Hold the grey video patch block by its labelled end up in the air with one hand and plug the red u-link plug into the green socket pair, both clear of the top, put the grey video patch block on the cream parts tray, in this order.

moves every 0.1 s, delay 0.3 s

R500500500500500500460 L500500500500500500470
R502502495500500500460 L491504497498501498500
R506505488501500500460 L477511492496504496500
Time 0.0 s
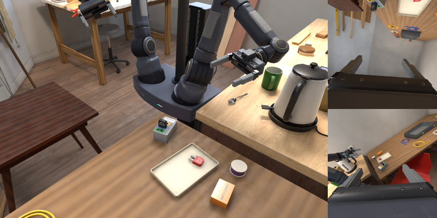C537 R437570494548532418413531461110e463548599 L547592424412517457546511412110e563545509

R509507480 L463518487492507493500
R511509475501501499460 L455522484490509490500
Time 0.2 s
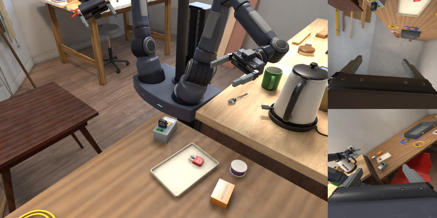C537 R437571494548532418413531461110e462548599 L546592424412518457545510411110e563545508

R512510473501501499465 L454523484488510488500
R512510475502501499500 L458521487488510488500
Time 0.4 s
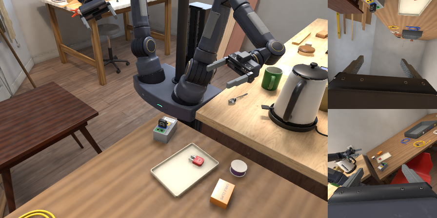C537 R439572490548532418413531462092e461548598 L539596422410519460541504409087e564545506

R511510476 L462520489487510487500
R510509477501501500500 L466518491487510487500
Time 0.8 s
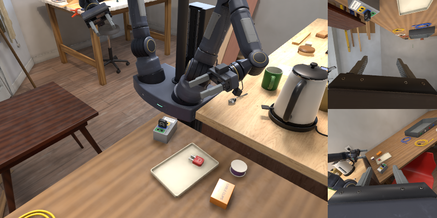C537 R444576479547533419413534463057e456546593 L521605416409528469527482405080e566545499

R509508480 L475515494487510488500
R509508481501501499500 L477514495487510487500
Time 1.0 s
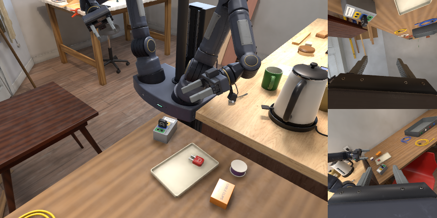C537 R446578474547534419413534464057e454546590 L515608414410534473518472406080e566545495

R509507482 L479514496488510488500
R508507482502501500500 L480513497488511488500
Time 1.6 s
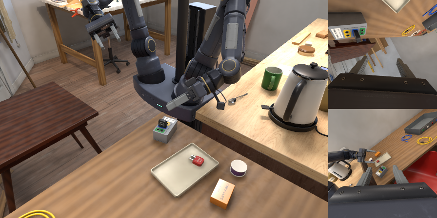C537 R451583462546536419413536466057e449545582 L501617411415550482487447416080e566545485

R508507484 L487510499487510487500
R508507484501501499500 L489510499488510487500
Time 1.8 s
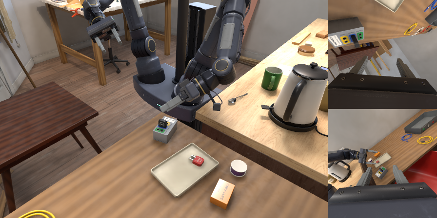C537 R453584459546537419413537467057e448545579 L498620411419555482477441423080e565545484

R508506485501501499500 L490509500488510488500
R508505485502501500500 L491509500487511488500
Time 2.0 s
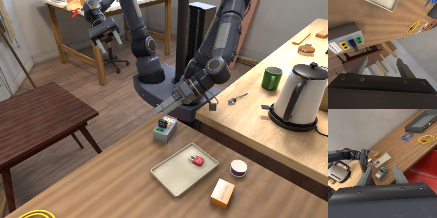C537 R454586455547538420413538468057e446545576 L495622410423561483466437431080e565545482

R508506485502501500500 L493508501487511488500
R508506485 L493508501487510488500
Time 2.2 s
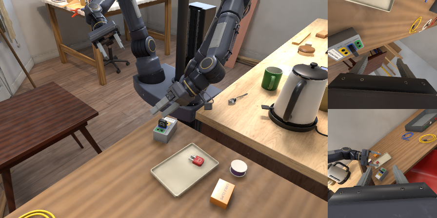C537 R456587451546538420413539469057e445545573 L493624410427566483455435439080e565545480

R508506485501501499500 L494508502488510488500
R507506486501501499500 L495508502488510488500
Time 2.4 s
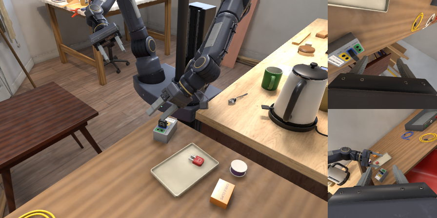C537 R457589448546539420413539470057e444545570 L491626410431570482445434449080e564545479

R507506486502501499500 L496507502487510488500
R508506486 L497507503487510488500
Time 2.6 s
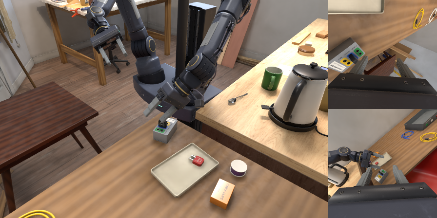C537 R459590444545540420413540471057e443545566 L489628410437575480434435462080e564545478

R507505485501501499500 L498506504488511488500
R508506486501501499500 L499506504488511488500
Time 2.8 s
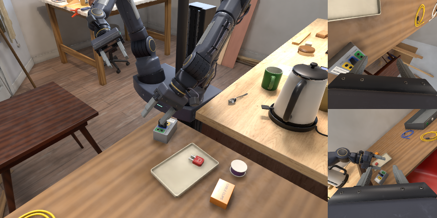C537 R460591442545540421413541471057e442546563 L489630410441578478428437470080e564545478

R508506486502501500500 L500506504487510488500
R507506486502501500500 L501506504487510488500
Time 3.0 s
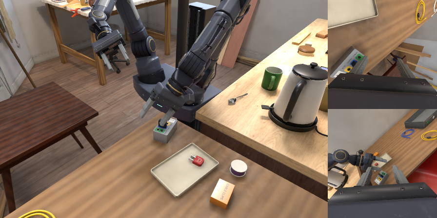C537 R462593437545541421414542473057e442546560 L488632411447581475419443484080e564545477

R507506486 L502506504487510487500
R507506485501501499500 L503506505488510487500
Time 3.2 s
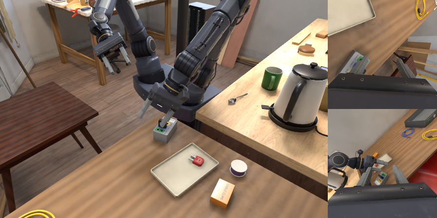C537 R463594435545542421414543473057e442546557 L488633411451583472416447492080e563545477

R508506486502501499500 L505505506488510488500
R509506486 L506504506487511488500
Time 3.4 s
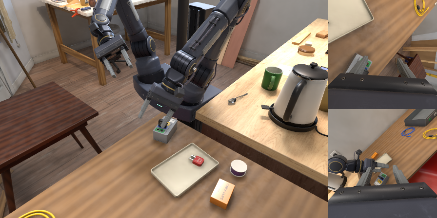C537 R464596432544543421413543474057e442547553 L488634412456584468411455503080e563545477

R508506486502501499500 L507504507487511488500
R508506485 L508505508487510488500
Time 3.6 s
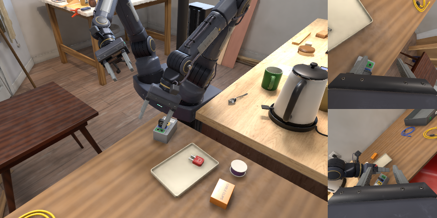C537 R466597428544544422414544476057e442547549 L490636413462585463407465516080e563545477

R508507484502501499500 L511504509488510488500
R509508484502501499500 L513504509488510488500
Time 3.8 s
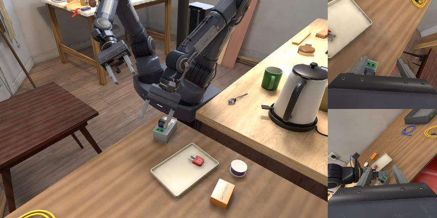C537 R468598425544544422414545476057e442548546 L490636414465584459407473524080e564545478

R509508483502501499500 L516504511489509489500
R509508484502501499500 L518505513491508491500
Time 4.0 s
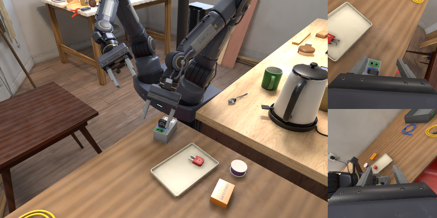C537 R469600422544545422414546477057e443549542 L492637415469583454407483532080e564545480

R506505488 L514503511494505495500
L507501506
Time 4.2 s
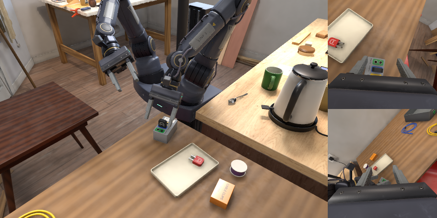C537 R471602417544546423414547479057e444550538 L496639418473581448409495541080e565545482

hold
hold
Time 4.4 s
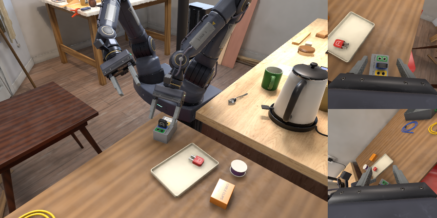C537 R472603415544547423414548480057e445551535 L499639419473580446410499543080e566545486

hold
hold
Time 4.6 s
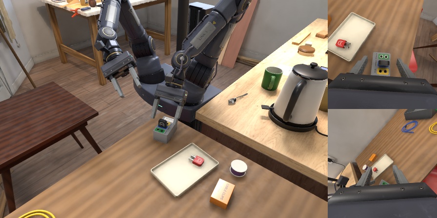C537 R472603415544546423414547480057e445551534 L499639420473580446410500544080e566545486

R501499502
R501498503 L501498502
hold
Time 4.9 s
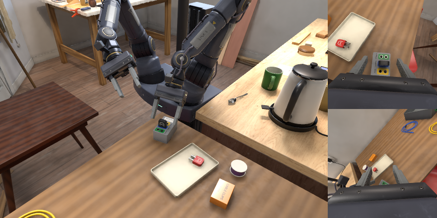C537 R472603415544546423414547480057e445551534 L499639420473580446410500544080e566545486

hold
L500499502500500499500
hold
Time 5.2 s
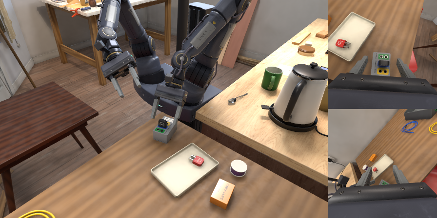C537 R473603415544546423414547480057e445551535 L499639420473580446410499544080e567545487

L500501501
L499509496
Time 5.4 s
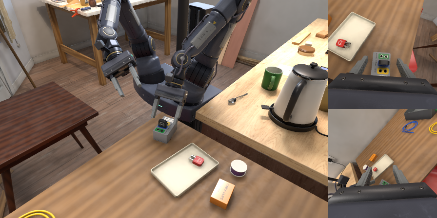C537 R473603415544546423414547480057e445551535 L499639420473580446410500544080e567545486

L497518492
L496523491
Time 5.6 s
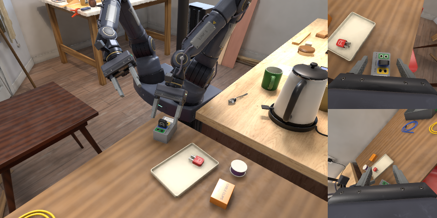C537 R473603415544546423414547480057e445551535 L499639420474580446410500544080e567545486

L497522492
L497519494
